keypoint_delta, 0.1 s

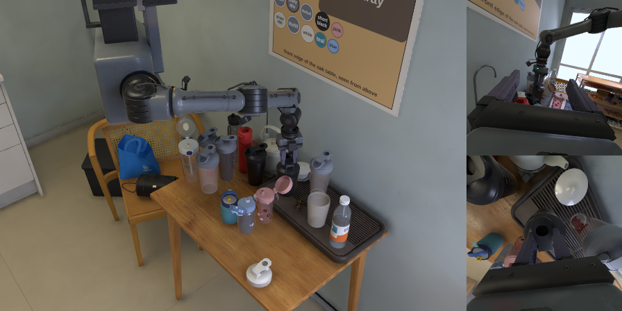R 196 1208 1496, 0 100 -1, 98 0 18, 33. L -105 1057 1691, 82 -18 -54, -55 -1 -83, 94. Base. Camera 1410, -1 62 78, 100 2 0

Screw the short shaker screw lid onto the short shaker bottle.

R499509500509501504490501496 L500500500497500497502500504 B500500500
